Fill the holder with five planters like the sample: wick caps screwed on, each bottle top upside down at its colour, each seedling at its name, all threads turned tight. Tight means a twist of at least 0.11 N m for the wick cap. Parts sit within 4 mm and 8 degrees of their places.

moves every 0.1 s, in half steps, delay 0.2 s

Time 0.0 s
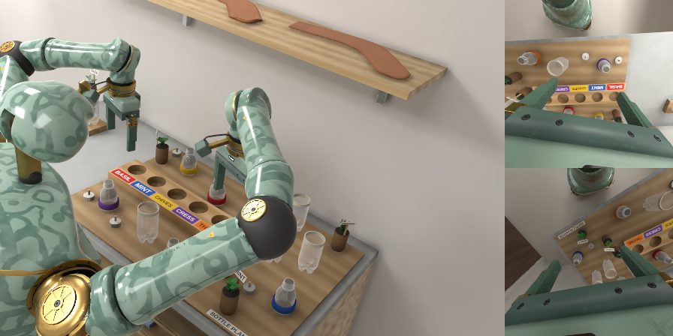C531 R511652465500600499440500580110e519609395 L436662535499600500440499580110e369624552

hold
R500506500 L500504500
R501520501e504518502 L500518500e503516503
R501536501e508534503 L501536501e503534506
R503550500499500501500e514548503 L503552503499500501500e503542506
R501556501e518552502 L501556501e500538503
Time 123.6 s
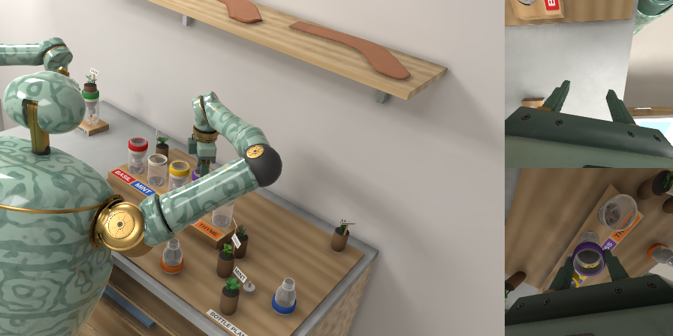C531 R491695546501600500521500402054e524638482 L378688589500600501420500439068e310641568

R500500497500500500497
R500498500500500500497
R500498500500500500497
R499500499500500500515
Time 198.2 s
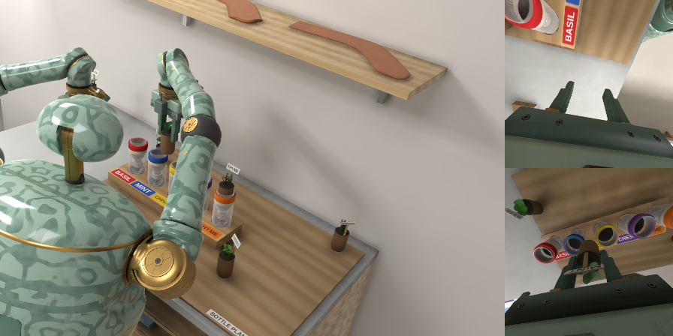C531 R462675568500600499577499437042e489632500 L396688577500600501440500420054e334652552

B505501510
hold
hold
hold
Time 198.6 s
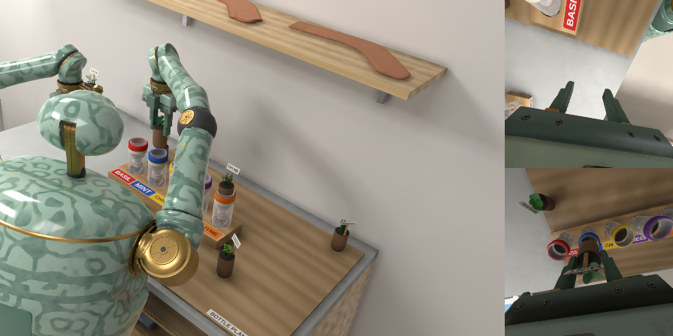C531 R456675574500600499580499440042e486632509 L391688580499600500444500417054e328652551

hold
R497520500
R497540497
R497556497
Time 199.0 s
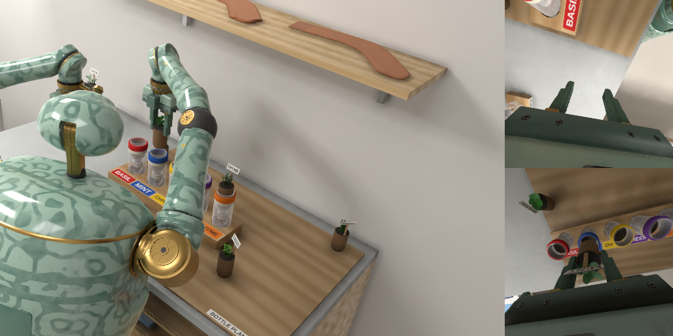C531 R457675574500600499580500440042e486632509 L391688580499600500444500417054e328652551

R499558499
R499552499
R500540497
R500522497
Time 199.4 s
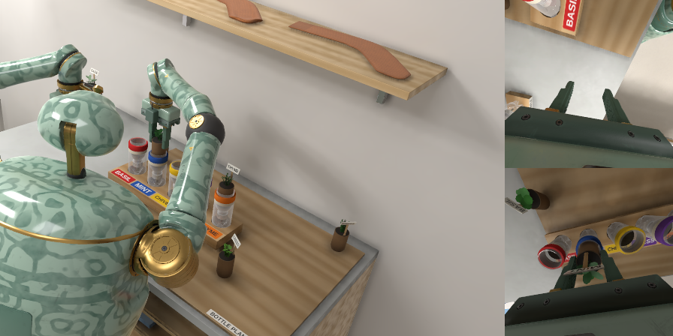C531 R456687573500600499580499440042e491636510 L391688579499600501444500417054e328652551

hold
hold
hold
R500500500500500500513
hold
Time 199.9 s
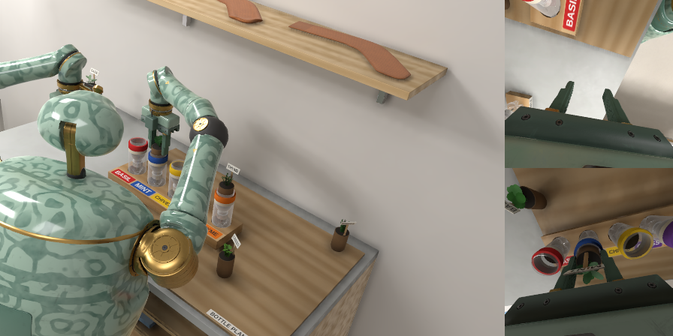C531 R456691573500600500580500440042e493638511 L391687579499600501444500417054e328652551

hold
hold
R500494497
R500476497
R500454497
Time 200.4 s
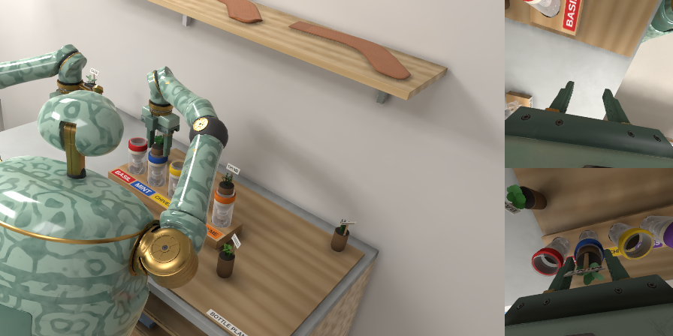C531 R456691573500600499580500440055e493638511 L391687579499600501444500417054e328652551

R500420500
R506398497500504500500
R533408488500516500500
R567436478500532500500
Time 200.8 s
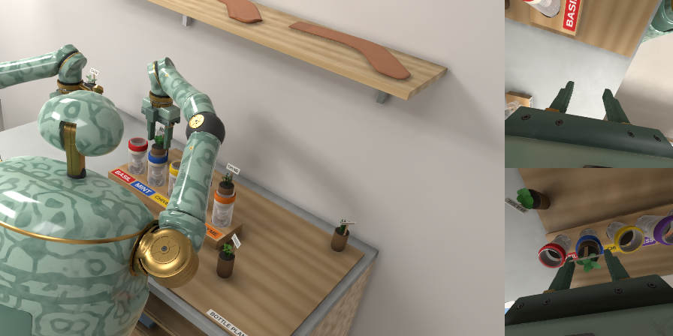C531 R456682573500600499580500440055e490635510 L391687579499600501444500417054e328652551

R599474468500546500500
R613508463500554500500
R619524460499556499500
R622526460499558499500
